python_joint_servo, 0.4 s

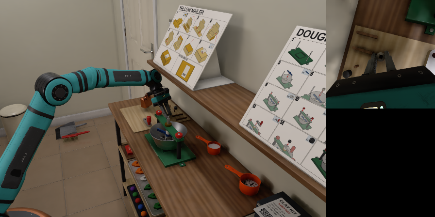R joints -29 34 71 -30 74 -88, 925 350 26, 27 -40 -87, -82 -57 0, 23. Base. Camera 557 -900 722, 23 86 -45, 96 -27 -2
arm.servo_j([-0.501, 0.594, 1.241, -0.528, 1.287, -1.529])
arm.gripper.move(0.023)
base.move(0.000, 0.000, 0.000)

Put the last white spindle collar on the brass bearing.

arm.servo_j([-0.506, 0.534, 1.298, -0.524, 1.262, -1.569])
arm.gripper.move(0.000)
